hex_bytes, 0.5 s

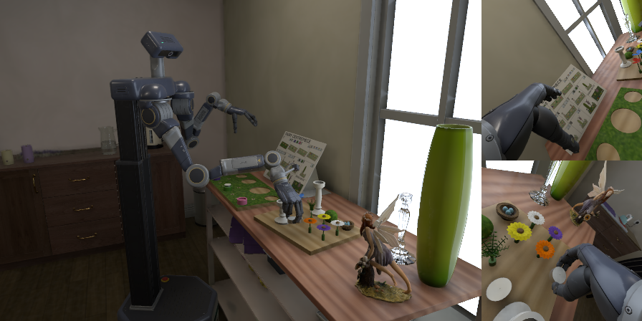R 190 559 1252, 0 100 0, 52 0 -85, 30, tips 15 23 124, 24 68 125, 7 68 125, -10 40 59, -21 40 54. L 19 304 1880, 34 94 -7, -92 34 19, 96, tips 15 12 123, 21 -106 124, 4 -106 125, -13 -107 122, -28 -104 102. Base. Camera 638, 0 25 97, 100 2 0

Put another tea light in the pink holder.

7F749F4617F080D613D868008008008008008008008008008038137E37FA80F7EB800800800800800800000800800800800800800800800800800800800800800800800800800
